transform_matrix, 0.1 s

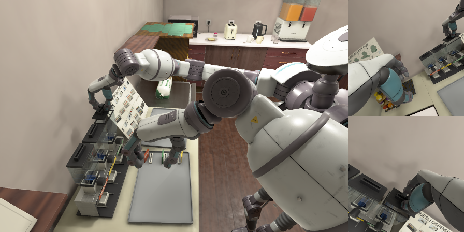R 914 -278 364, 9 -6 -99, 97 -22 10, 9, tips 21 44 153, 33 74 155, 9 73 155. L 716 187 492, 16 -3 -99, -97 20 -16, 50, tips 21 -23 153, 34 -93 154, 9 -93 154. Base. Camera 727 517 867, -15 -79 -59, -98 18 1
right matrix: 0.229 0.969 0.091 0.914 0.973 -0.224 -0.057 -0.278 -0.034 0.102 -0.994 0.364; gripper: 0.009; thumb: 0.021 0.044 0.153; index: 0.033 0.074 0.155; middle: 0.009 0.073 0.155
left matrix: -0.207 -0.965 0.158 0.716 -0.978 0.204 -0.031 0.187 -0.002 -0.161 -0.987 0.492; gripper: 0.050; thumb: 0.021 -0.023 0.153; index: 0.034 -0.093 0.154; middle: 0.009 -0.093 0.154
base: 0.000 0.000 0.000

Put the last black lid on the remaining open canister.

right matrix: 0.211 0.971 0.115 0.912 0.977 -0.206 -0.056 -0.277 -0.030 0.124 -0.992 0.357; gripper: 0.000; thumb: 0.023 0.067 0.145; index: 0.031 0.063 0.151; middle: 0.008 0.062 0.149
left matrix: -0.207 -0.966 0.158 0.716 -0.978 0.205 -0.031 0.187 -0.002 -0.161 -0.987 0.491
